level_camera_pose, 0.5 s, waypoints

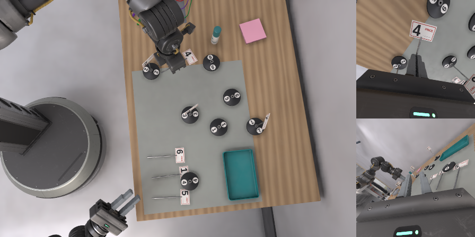R -135 926 -88, 74 -15 65, 60 57 -56, 22. L -17 956 326, 8 100 -5, 50 -9 -86, 3. Camera 1037, 0 99 15, 100 0 0
R466732228574485565560557444022 L496739332508600495550491414003

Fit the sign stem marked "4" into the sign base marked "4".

L494719319523594476512473404000
